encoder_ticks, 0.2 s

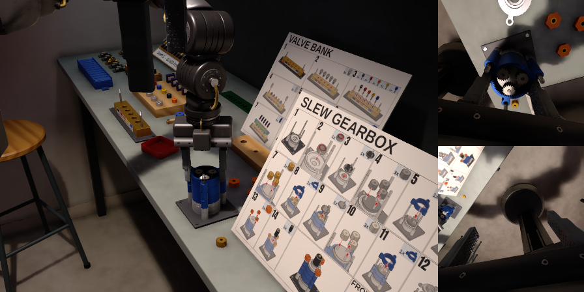R joints 141 6 -97 110 -68 47 -145, 367 -19 444, 0 0 -100, -25 -97 0, 110. L joints 97 54 -118 120 -68 -8 55, 422 362 87, 1 0 -100, 99 -15 1, 58. Torso joints 781. Camera 385 -447 567, 7 89 -46, 100 -9 -1
3658,2119,948,3301,1278,2588,399,110,3152,2663,703,3410,1273,1962,2671,58,781

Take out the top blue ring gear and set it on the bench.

3658,2119,948,3301,1278,2588,398,110,3151,2661,704,3408,1273,1962,2672,52,781
